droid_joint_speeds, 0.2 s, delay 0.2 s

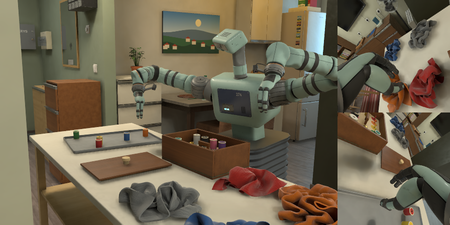R joints 79 98 -58 116 125 -60 7, 494 -278 147, 0 1 -100, 70 72 1, 41, tips 13 13 104, 18 66 106, 3 66 105. L joints 111 102 -75 110 113 -94 79, 520 386 262, 0 0 -100, -96 -28 0, 21, tips 12 -23 104, 18 -56 105, 3 -56 105. Torso joints 162. Base. Camera 1515 947 442, -69 -70 -17, -71 70 0

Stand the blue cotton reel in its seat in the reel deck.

[-0.39, 0.04, -0.10, -0.37, 0.23, 0.23, -0.81, 0.49, 0.000, 0.000, 0.000, 0.000, 0.000, 0.000, 0.000, 0.000, 0.000, 0.00, 0.00, 0.00, -0.01, 0.00, 0.00, 0.00, 0.74, 0.000, 0.000, 0.000, 0.000, 0.000, 0.000, 0.000, 0.000, 0.000, 0.000, 0.000, 0.000, 0.00]
